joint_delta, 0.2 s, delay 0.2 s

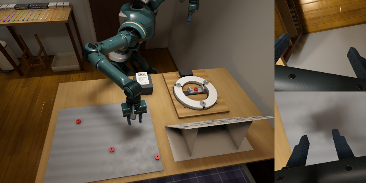R joints 66 117 -74 88 -84 77 35, 212 -702 100, 8 -14 -99, -88 -47 -1, 45. L joints 126 40 -96 105 -59 99 -114, 389 150 266, 0 0 -100, 0 100 0, 110. Torso joints 258. Base. Camera 321 -1083 792, -16 63 -76, 96 27 1

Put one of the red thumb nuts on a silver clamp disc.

R510451472241512486357500 B500500500
